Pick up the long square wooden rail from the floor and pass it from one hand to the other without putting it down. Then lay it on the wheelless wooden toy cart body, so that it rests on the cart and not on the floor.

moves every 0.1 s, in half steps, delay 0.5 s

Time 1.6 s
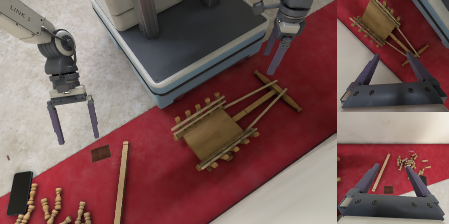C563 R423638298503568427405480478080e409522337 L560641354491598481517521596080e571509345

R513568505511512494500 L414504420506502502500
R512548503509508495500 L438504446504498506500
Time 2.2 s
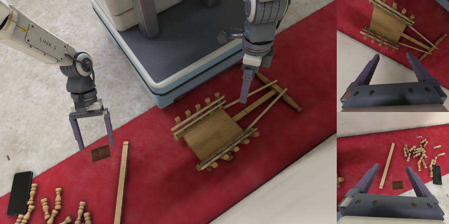C563 R427659300500577436402489487080e414537331 L540641331503598482541515590080e541506347

R502518501503504499500 L475504481503498508500
R504520502503504499500 L478504480504498506500
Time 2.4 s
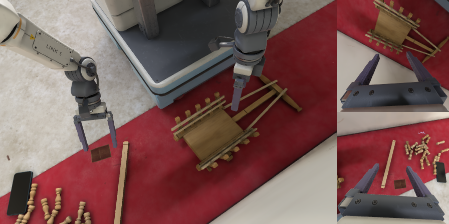C563 R428662300500578437401491489080e416541330 L534641327501599483540515590080e537507348

R504518502503504499500 L482504482504496506500
R504518502503502497500 L479504483504496506500
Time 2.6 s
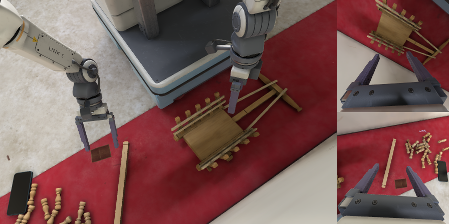C563 R429664300499579438401491489080e417542330 L532642325500599484539515591080e536507348

R506528500505504498500 L464504477504494512500
R510544502508506497500 L446502467505494524500
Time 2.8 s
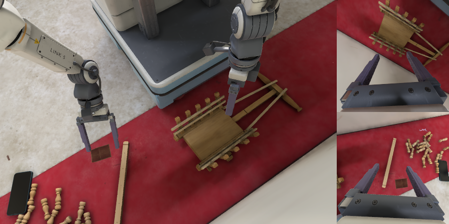C563 R429665300499579439401491490080e417543329 L530641324498599484538515591080e536507349

R512556503509508495500 L432502459506490533500
R511564505511510494500 L421502455507488542500
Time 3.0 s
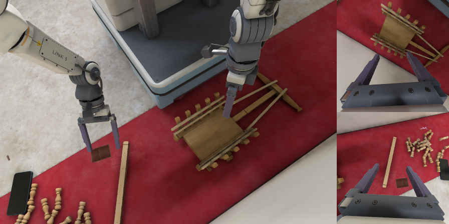C563 R429667300499579439401492491080e418544329 L528642323497599486537515592080e536508348

R515570506511510494500 L413502454505488545500
R515568506511510494500 L417500460505490545500
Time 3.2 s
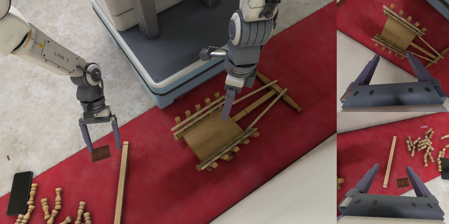C563 R429668300499580440401493492080e418545329 L526642321495599487535514593080e536508348

R513560505511510494500 L426500465503490545500
R509548504509508495500 L439498471501490539500
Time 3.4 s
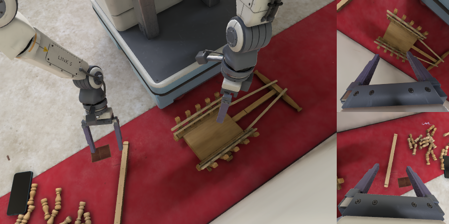C563 R430672300499581442400494493080e420547328 L522642319490599489533514594080e535510348

R507538503508506497500 L453498479498492532500
R504524502 L473500487499496519500
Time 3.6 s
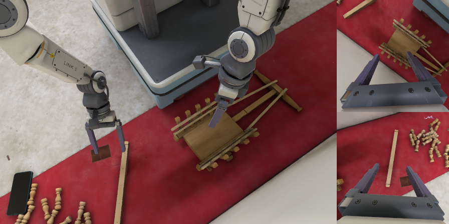C563 R431677301499583444400496496080e422551328 L515642315479597490527516595080e537512348

L488502493
R500506500
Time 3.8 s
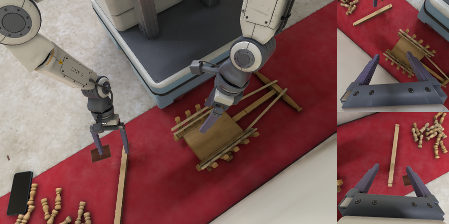C563 R433683301499585447400498499080e424555327 L508642312466594491522517596080e538515347

hold
L500502500
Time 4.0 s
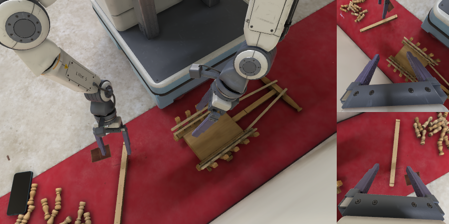C563 R433686302499586449400500501080e427559327 L503641310456589490517519597080e539518346

hold
hold
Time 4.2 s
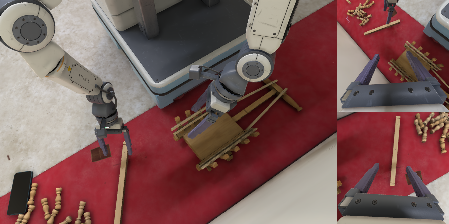C563 R434688302499587451400500502080e428560327 L501641309452587489515521597080e539520346

hold
R500504500 L500506500
hold
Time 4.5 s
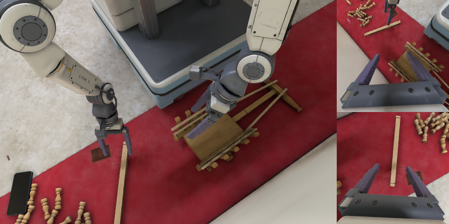C563 R434688302499587451400500502080e428561327 L500641309451587489515521597080e540520346

hold
R500504500 L501504498
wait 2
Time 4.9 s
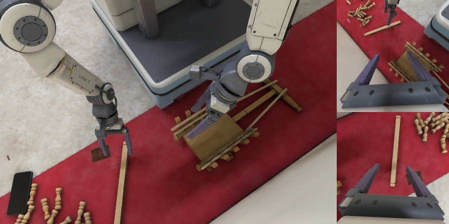C563 R434688302499587451400500502080e428561327 L500641309451587489515521597080e539520346

R501508498 L501508498
R501520498e500516500 L501520498e500516500
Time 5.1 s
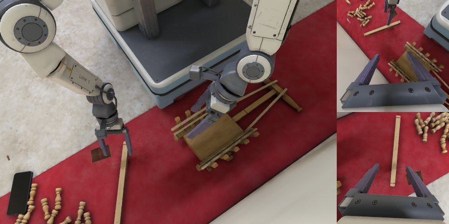C563 R434689302499587451400500502080e428561327 L500641309451587489515521597080e539520346

R500536500e498532499 L500536500e500530500
R500546500e496542498 L500546500e500540500
R500540500e496538498 L501540498e500534500
L499526497
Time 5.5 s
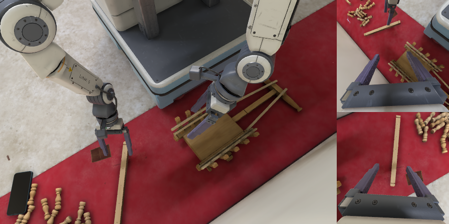C563 R434689302499587451400500502080e428561327 L500641309451587489515521597080e539521346

R500512500
L500506500
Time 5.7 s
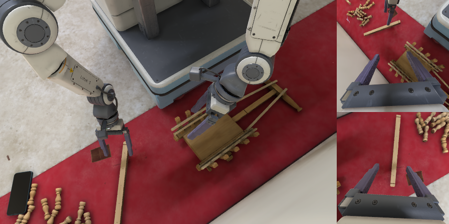C563 R434690302499587451400500502080e429562327 L500643309451587489515521597080e540522346

hold
hold
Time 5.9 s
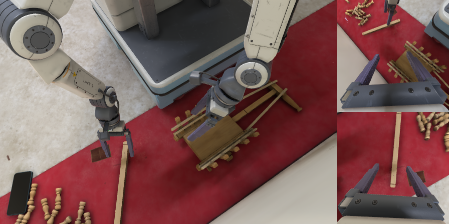C563 R434694302499587451400500502080e428566327 L500647309451587489515521597080e540525346

hold
R496528488500502500468
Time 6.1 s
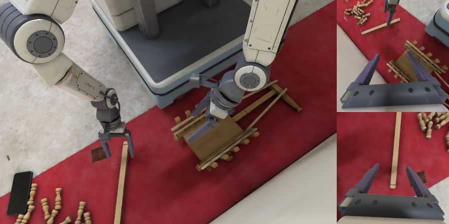C563 R434696302499587451400500502080e428568327 L500649309451587489515521597080e540528346

R494556478
R491576470
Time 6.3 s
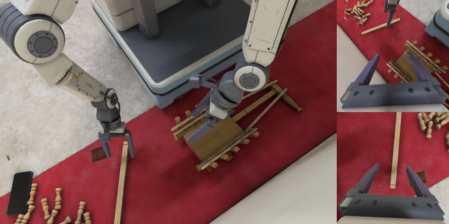C563 R434696302499587451400500502080e428568327 L500649309451587489515521597080e539528346

R492564477
R495538485
hold
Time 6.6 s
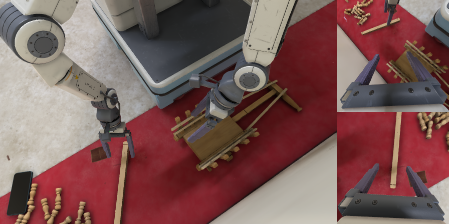C563 R434696302499587451400500502080e428568327 L500649309451587489515521597080e539528346

hold
hold
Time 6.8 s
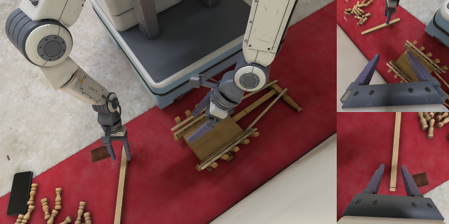C563 R433702300499587451400500503048e430572327 L500649309451587489515521597080e539528346

hold
hold
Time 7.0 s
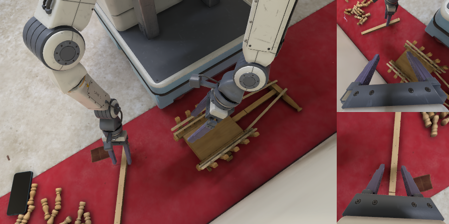C563 R432707298499587451400500503048e434578329 L500649309451587489515521597080e539528346

hold
hold
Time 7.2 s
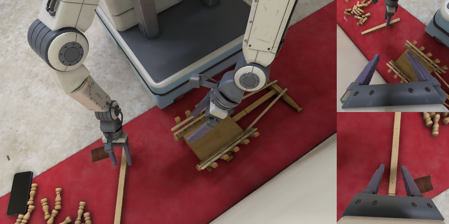C563 R432708297499587451400500503048e435579330 L500649309451587489515521597080e539528346

hold
L501502498
hold
R500502500e491498494 L501500498e500496500
Re487498488 Le499496502
Re481498484 Le499496502
Re480498481 Le500498504
Re478498480 Le500498504
Re480498481 Le500500504
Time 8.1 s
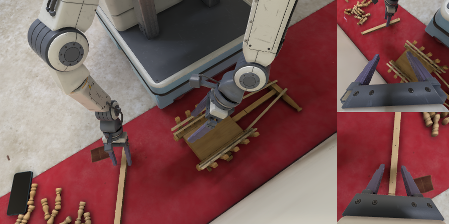C563 R432708297499587451400500503048e435579330 L500649309451587489515521597080e540528346

Re481500484 Le501500507
R500502500e484500487 Le501502507
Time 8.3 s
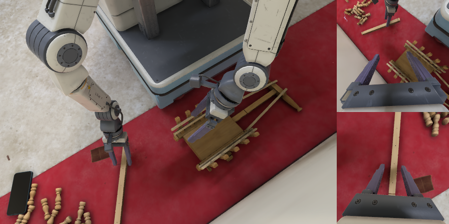C563 R432708297499587451400500503048e434579329 L501649309451587489515521597080e540528346

Re487502488 L500504500e501502507
R500504500
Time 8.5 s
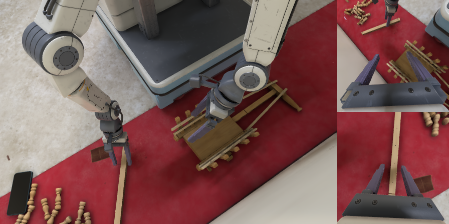C563 R432708297499587451400500503048e432579328 L501649309451587489515521597080e540528346

Re493502495 L500506500e500502504
hold
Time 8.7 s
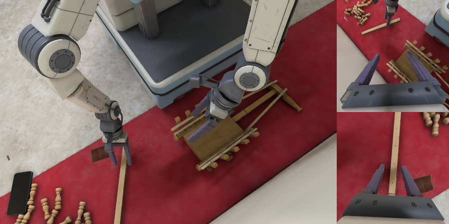C563 R432708297499587451400500503048e431579326 L501649309451587489515521597080e540528347

hold
hold
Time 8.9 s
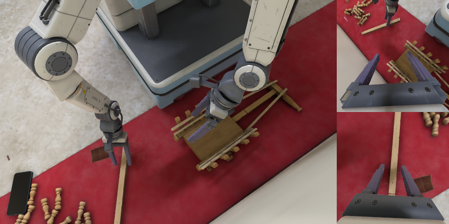C563 R432708297499587451400500503048e430579325 L501649309451587489515521597080e540529347

hold
R500506500
